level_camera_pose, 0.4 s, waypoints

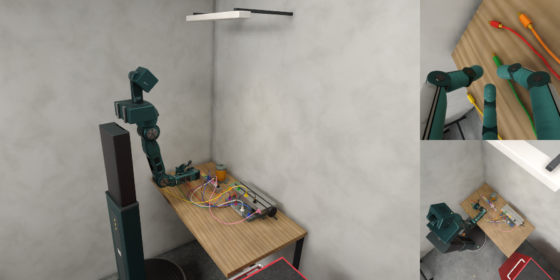R -229 1012 1779, -48 68 56, 46 74 -49, 23, tips 0 -20 153, 17 10 153, -17 10 153. Base. Camera 1940, 1 37 93, 100 -2 0
R443753695452568556546574451023t500500500i500500500m500500500 B500500500

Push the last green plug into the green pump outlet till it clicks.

R439759697451565558542576451023i501501501
